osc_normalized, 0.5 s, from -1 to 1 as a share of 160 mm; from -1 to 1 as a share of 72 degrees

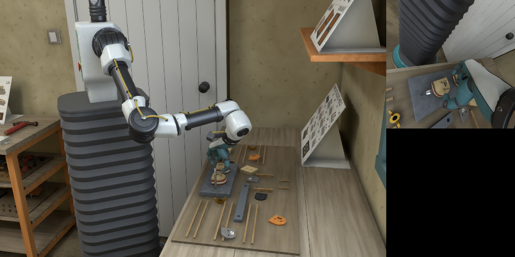R 330 -382 883, 0 0 -100, -22 97 0, 38, tips 15 10 114, 15 84 115, 6 44 73, -10 39 63, -21 39 58. Base. Camera -143 -1591 1486, 28 90 -32, 95 -31 -4

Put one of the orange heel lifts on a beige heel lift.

[0.494, 0.376, 0.185, 0.009, -0.058, -0.228, 0.20, 0.000, 0.000, 0.000, 0.000, 0.000, 0.000, 0.000, 0.000, 0.000, 0.000, -0.002, 0.013, -0.003, -0.001, 0.013, 0.000, 0.000, 0.000]
